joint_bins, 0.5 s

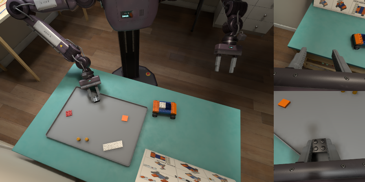R joints 33 89 -84 130 9 -33 -103, 425 -278 26, 72 12 -68, 17 -98 0, 30. L joints 105 107 -105 122 -41 0 -95, 493 393 201, 73 -24 -64, -31 -95 1, 60. Torso joints 680. Base. Camera 883 -130 807, -50 10 -86, 20 98 0

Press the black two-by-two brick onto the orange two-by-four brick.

136 142 138 144 106 125 144 45 128 128 128 128 128 128 128 138 128 128 128 128
